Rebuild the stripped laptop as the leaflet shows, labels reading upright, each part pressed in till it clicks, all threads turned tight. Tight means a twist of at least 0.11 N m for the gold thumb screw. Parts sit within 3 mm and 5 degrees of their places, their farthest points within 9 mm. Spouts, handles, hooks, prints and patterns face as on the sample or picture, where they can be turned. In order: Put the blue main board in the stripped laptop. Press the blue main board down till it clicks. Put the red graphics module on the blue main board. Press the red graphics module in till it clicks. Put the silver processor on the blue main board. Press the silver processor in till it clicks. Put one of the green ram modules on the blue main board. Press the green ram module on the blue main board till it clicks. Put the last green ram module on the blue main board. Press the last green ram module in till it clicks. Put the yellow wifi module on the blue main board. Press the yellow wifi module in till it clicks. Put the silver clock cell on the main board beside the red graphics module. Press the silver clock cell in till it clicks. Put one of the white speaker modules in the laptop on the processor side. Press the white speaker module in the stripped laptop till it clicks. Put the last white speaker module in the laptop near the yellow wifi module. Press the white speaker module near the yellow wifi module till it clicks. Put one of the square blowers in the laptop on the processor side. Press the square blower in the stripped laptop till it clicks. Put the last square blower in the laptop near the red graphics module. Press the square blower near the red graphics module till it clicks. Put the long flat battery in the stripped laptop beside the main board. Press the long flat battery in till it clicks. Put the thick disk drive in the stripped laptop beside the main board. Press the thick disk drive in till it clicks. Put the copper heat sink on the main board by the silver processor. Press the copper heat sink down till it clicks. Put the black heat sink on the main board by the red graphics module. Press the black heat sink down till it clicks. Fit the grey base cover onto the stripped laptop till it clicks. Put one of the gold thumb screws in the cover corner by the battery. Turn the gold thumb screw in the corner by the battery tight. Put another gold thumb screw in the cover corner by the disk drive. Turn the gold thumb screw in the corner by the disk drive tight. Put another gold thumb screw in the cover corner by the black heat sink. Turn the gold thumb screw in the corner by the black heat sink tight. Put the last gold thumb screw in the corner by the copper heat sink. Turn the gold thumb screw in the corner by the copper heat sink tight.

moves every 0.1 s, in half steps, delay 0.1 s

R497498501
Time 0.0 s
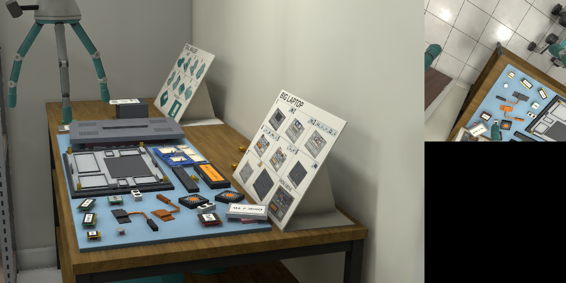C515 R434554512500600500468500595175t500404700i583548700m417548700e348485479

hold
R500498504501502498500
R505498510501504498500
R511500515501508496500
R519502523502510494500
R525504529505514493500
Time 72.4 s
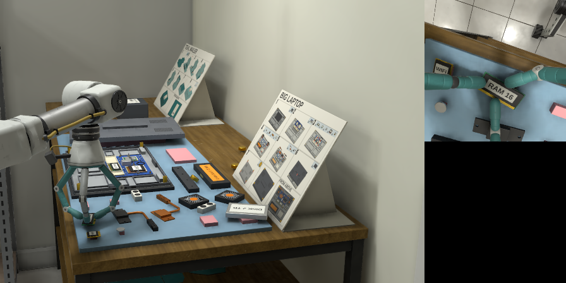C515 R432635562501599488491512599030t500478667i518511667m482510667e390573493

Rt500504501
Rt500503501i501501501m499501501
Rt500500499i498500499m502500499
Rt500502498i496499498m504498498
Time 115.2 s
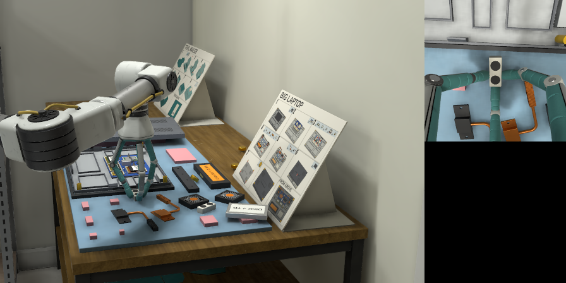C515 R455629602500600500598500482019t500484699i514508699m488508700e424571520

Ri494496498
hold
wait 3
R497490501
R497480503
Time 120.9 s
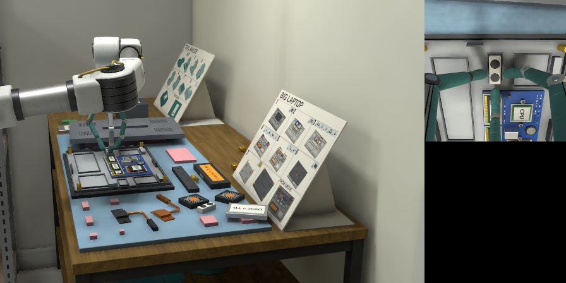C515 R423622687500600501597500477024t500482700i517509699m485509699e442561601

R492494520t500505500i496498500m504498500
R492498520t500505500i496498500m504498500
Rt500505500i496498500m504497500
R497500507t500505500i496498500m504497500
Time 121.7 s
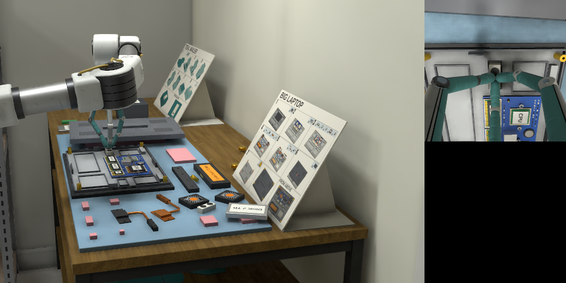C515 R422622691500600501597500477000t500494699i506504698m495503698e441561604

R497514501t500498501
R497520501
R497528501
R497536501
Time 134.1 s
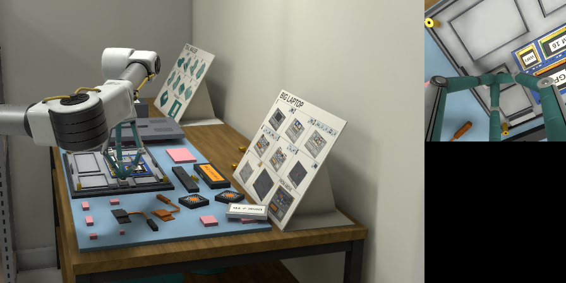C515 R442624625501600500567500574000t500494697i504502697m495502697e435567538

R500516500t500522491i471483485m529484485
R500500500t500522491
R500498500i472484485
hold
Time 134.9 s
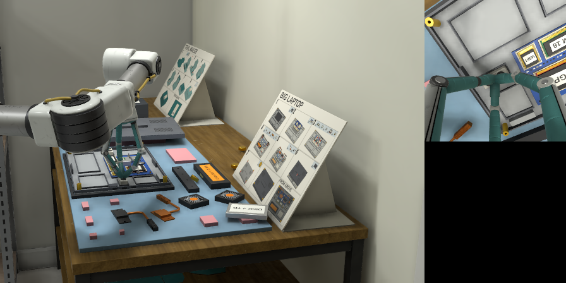C515 R442624625500600500567500574000t500495696i503502697m496502697e435568539

R536468480500512500500t500465503i532519503m468519503
R561476464500524500500t500465503i533520503m467520503
R581486452501534498500e483496467
R595494445501544498500i508504500m493505500e483498467
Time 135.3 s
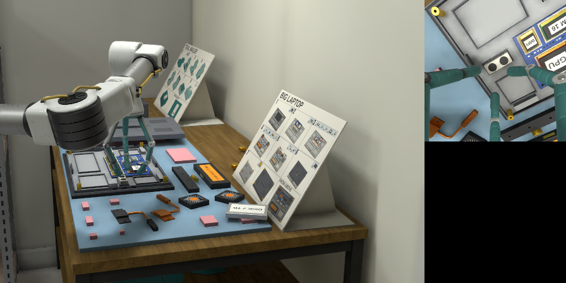C515 R448619622500600500572501569059t500463699i530518699m469517700e434566536

R601496441501548498500e485498473
R603498440498552499500
R603498440498552499500
R595498443498550499500
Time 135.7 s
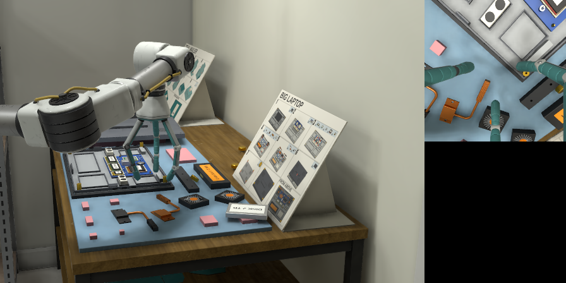C515 R467619611499600500589500546075t500457699i538522699m462522699e431565531

R587498448499544497500
R573500458499536497500
R556500468499526497500
R538500479
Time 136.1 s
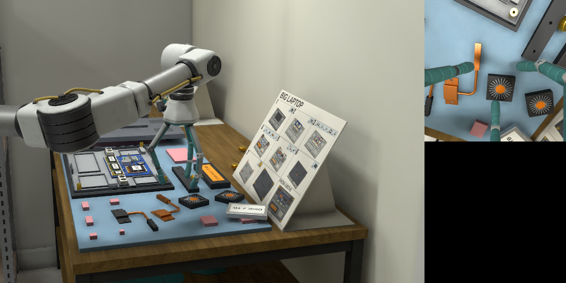C515 R483619601499600500598501519075t500457699i538522699m462522700e431566531

R525500486
R511500494
hold
hold
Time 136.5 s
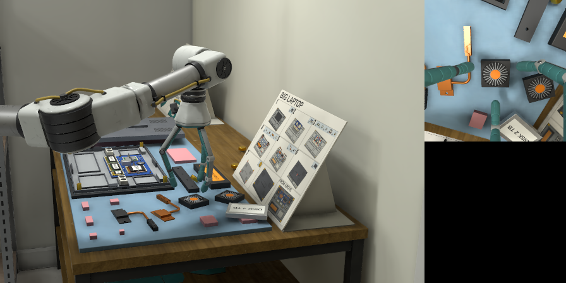C515 R489619597500600500599500513075t500457699i538522699m462522700e432566532

hold
R497506501
R497516501500502500500
R496528500
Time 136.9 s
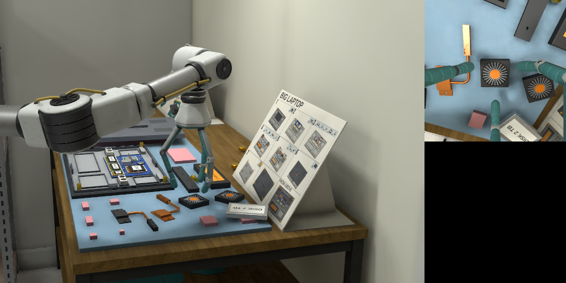C515 R489620597500600500599500513075t500457699i538522699m462522700e431566532

R495532502
R495532502
R497528503501500498500t500502500i498499500m502498500
R497522501t500505500i496498500m504497500
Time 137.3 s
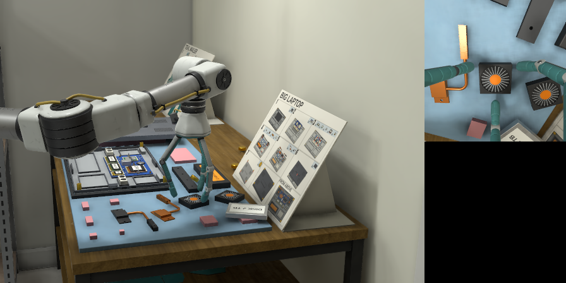C515 R489626597500600499599500512075t500457699i538522699m462522700e431568531

R497512501i496498500m504497500
R497504501t500505500i496498500m504498500
Rt500504500i496498500m504498500
Rt500504500i496498500m504498500
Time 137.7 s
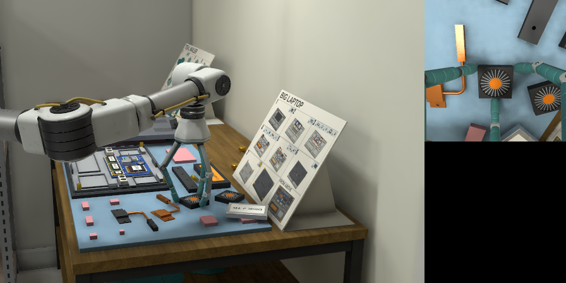C515 R489629597500600500599500512063t500463699i533519700m467519700e431570530

Rt500501500i499499500m501499500
Rt500504500i494496499m506496499
Rt500507499i491494498m509494498
Rm509495498
Rt500507498i491494498m509495498
hold
Rt500507499
R497490501
R497482501
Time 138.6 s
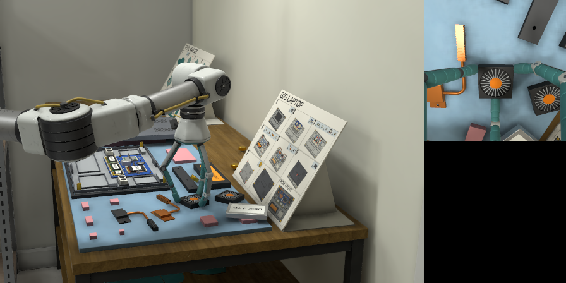C515 R489629597500600500599500512060t500464699i532519699m469518699e431570530

R497468503
R494458509
R487450523500504500500
R478448539500512500500e510478523
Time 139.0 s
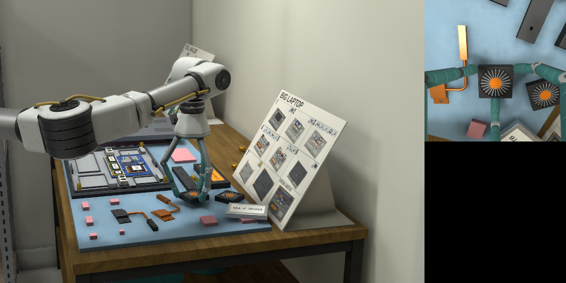C515 R489625598500600500599500512060t500464699i532519699m469518699e431568531

R465460561500524500500e515482532
R453474581500538500500e519486540
R445490597500550500500e524496548
R441494606500560500500e526496555
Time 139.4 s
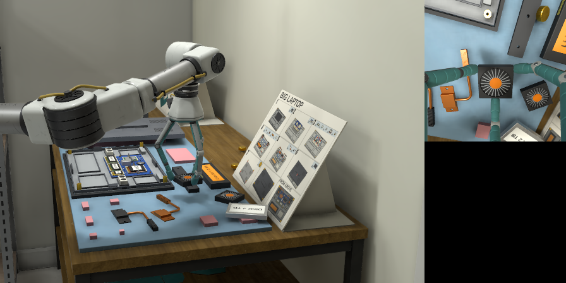C515 R484618607500600500600500499060t500464699i532519699m469518699e434564536

R438496609500566500500e525496562
R437496611502568501500
R438498609502566501500
R440498610502566501500
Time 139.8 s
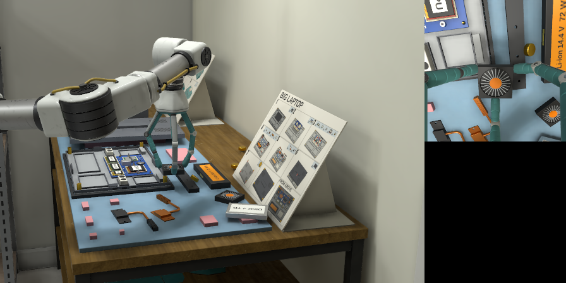C515 R474617627500600500592500461060t500464699i532519699m469518699e438563547

R440498610500566500500
R440498610500568500500
R438498609500568500500
R438498609502568501500e510488590
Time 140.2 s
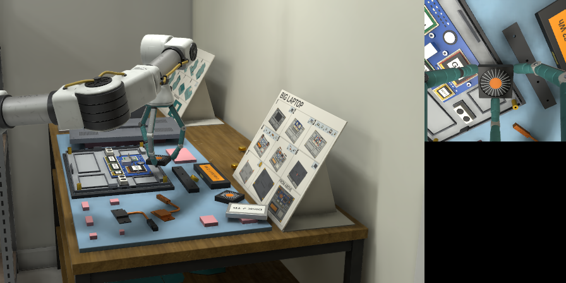C515 R463617647500600500568500427060t500464699i532519699m469518699e442562562

R438496609502566501500
R440496610500566500500
R438498609500566500500
R440498608501566498500
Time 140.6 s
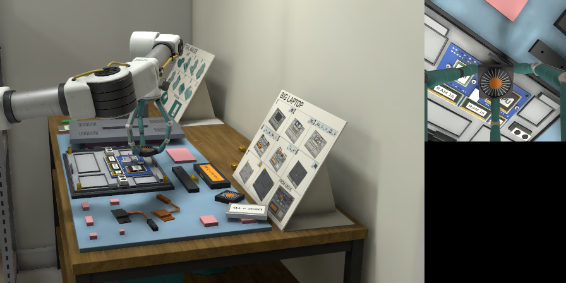C515 R453617666500600500532500405060t500464699i532519699m469518699e444559580

R443498600501564498500
R447498591501560498500
R456502575502548501500
R466504560502534501500
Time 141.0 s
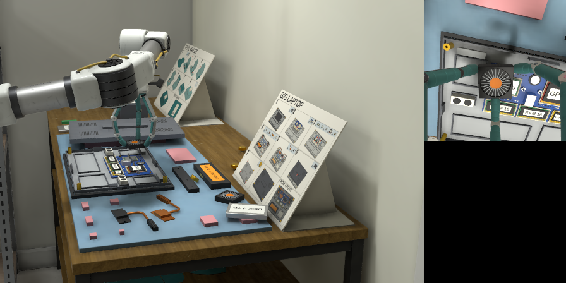C515 R443617685500600499493499400060t500464699i532519699m469518699e442558597

R478508541
R486512525
R492510510501502498500
hold
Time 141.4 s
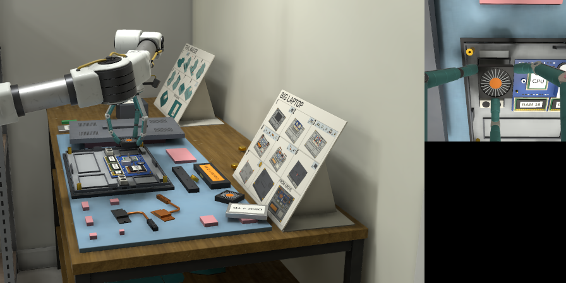C515 R438619694500600500478500402060t500464699i532519699m469518699e440558605

hold
hold
hold
R499506502
R499514502
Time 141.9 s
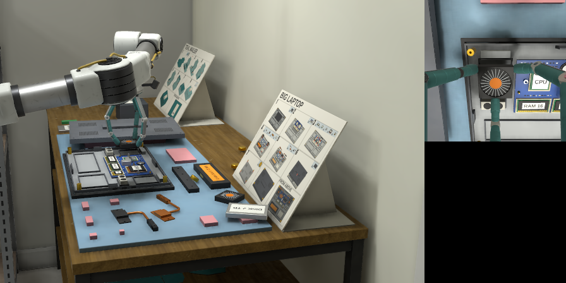C515 R438620694500600500477500403060t500464699i532519699m469518699e440558605

R499520502497498501500
R499522502
R499518502i491493498
R497514501
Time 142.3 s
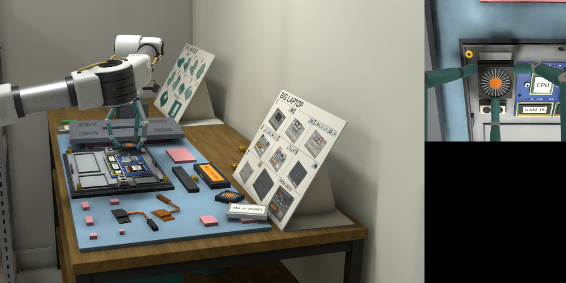C515 R438623694500600499478499402060t500464699i532519699m469518699e440560606

R497508501
R497506501t500505499i493495499m506496499
Rt500502500i498498500m502499500
Rt500499500i501500500m499500500
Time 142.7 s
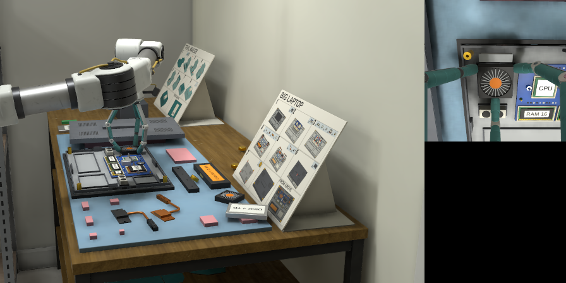C515 R438626694500600499478499402060t500464699i532518699m469518699e440561606

Rt500499500i501501500m499501500
Rt500498500i501501500m498501500
Rt500498500i502501500m498501500
Rt500496500i504502500m496502500
Rt500496500i503502500
Ri502501500
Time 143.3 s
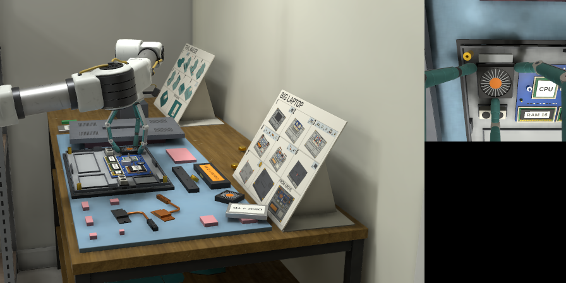C515 R438626694500600499478499402068t500460699i535520700m466520699e441562606

hold
R498496499i502501500
R498482499i502502500
R497468501t500503500i498499500m502499500
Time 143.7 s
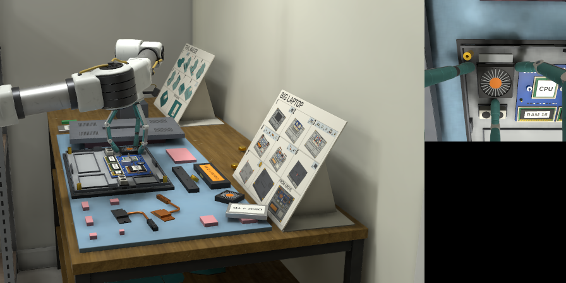C515 R438626694500600499478499402072t500458699i537521699m464521699e441561606

R496470500t500508500i491495500m507496500
R494482500t500512500i490494500m510494500
R494494498t500512500i490494500m510494500
R494496498t500512500i490494500m510494500
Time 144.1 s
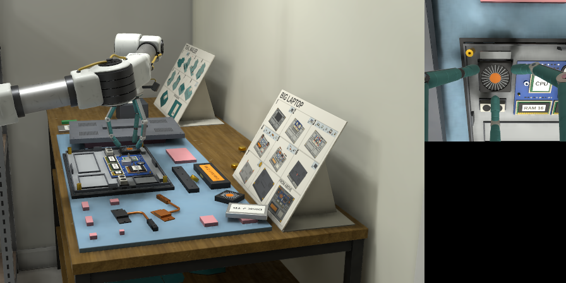C515 R438621694500600499478499402053t500468699i529516699m471517700e440559606

R494498500t500504499i494497499m505497499
Rt500512497i484491495m516491495
Rt500502500i498499500m503499500
R497500501t500506499i492495498m508495498
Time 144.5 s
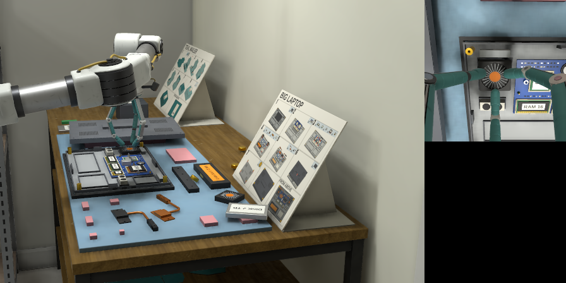C515 R438621694500600499478499402023t500481697i515508697m485509697e440559606

R497502501t500496502i506503503m494503503
R497504501
R497506501m495503502
R497508501
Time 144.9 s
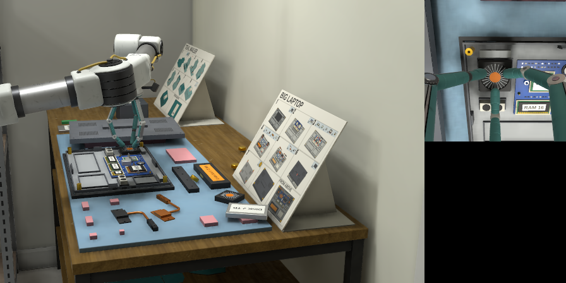C515 R438622694500600499478499402031t500478699i519511699m481511699e440559606

R497514501
R498520499
R498526499
R498534499
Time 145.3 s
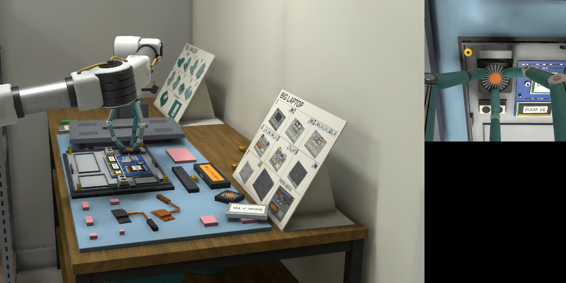C515 R437624694500600500478500402032t500478699i520511699m481511699e440560606

R499536502
R499532502i499500500m501500500
R499518502m500500501
R500504500t500498501i501501501m499500501
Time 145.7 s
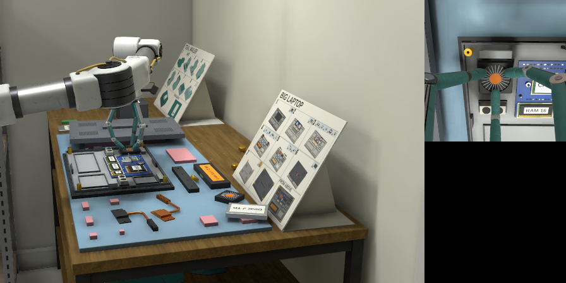C515 R437624694500600500478500402032t500478699i520511698m481511698e441561606

R500502500t500497501i502501501m498501501
R498502499m497501501
Rt500496501i503502501
Rm497502501
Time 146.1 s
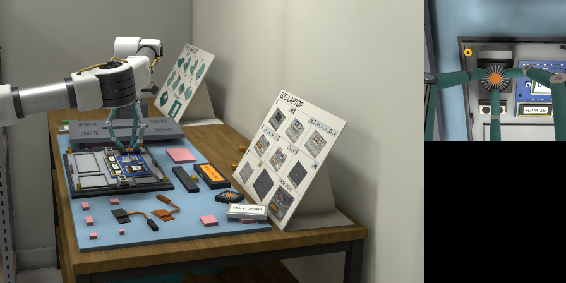C515 R437624694500600500478500402033t500478699i520511698m480511699e440561606

Rt500496501i503502501m496502501
R497500501t500493502i505504502m494504502
R500492500t500486501i511507501m488507501
R503482497t500479501i517511501m482510501
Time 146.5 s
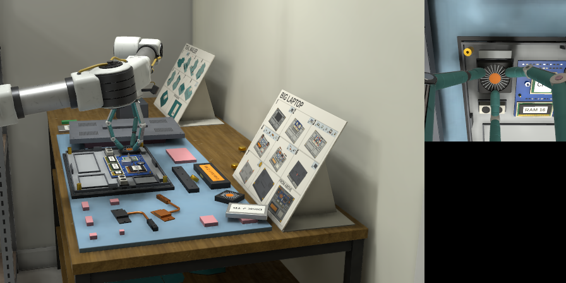C515 R437624694500600499478499402040t500474700i522513700m477513700e441561606

R515474482500498500500t500477499i518510499m483510499
R530468462500494500500t500491499i508505499m493504499
R550476438500490500500t500500499i501500500
R565486422500484500500t500505500m502499500
